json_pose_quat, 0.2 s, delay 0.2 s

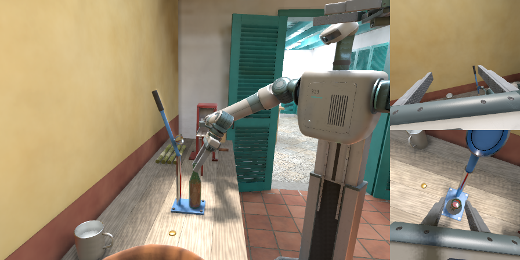R 532 -385 221, 41 -27 -87, -55 -84 0, 56. L 453 83 811, 60 -80 -8, -80 -60 1, 128. Camera 1174 420 640, -60 -76 -23, -79 62 2
{"right": {"position": [0.532, -0.385, 0.221], "rotation": [0.074, 0.926, -0.277, 0.245], "gripper": 0.056}, "left": {"position": [0.453, 0.083, 0.811], "rotation": [0.307, 0.658, -0.327, 0.604], "gripper": 0.128}}

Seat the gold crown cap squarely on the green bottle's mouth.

{"right": {"position": [0.510, -0.328, 0.297], "rotation": [0.072, 0.929, -0.274, 0.239]}, "left": {"rotation": [0.307, 0.658, -0.327, 0.605]}}
